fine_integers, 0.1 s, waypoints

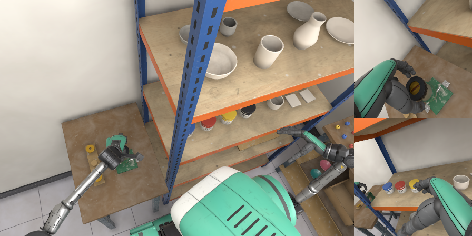R 209 -406 1136, 18 80 -56, 98 -14 12, 96, tips 15 -12 123, 21 106 124, 4 106 125, -13 107 122, -28 104 102. L 464 185 971, 0 -1 -100, -94 35 0, 66, tips 15 -6 125, 24 -87 125, 6 -87 125, -10 -41 65, -21 -39 60. Camera 29 196 2058, 41 -24 -88, -36 -93 8
20919,-40627,113620,-17566,-16208,-10380,9600,1495,-1208,12305,2111,10568,12423,396,10634,12531,-1254,10671,12162,-2810,10439,10221,46361,18461,97085,17825,-25796,59,6608,1496,-625,12460,2364,-8722,12541,645,-8743,12550,-998,-4060,6548,-2147,-3925,5961

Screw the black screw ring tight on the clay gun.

20885,-40599,113634,-17454,-16186,-10336,9600,1492,-1200,12307,2112,10562,12425,393,10631,12533,-1256,10666,12164,-2811,10436,10223,46600,18526,97100,25121,-18838,-20,6596,1481,-611,12461,2413,-8738,12538,602,-8770,12553,-1001,-4064,6563,-2098,-3905,5964
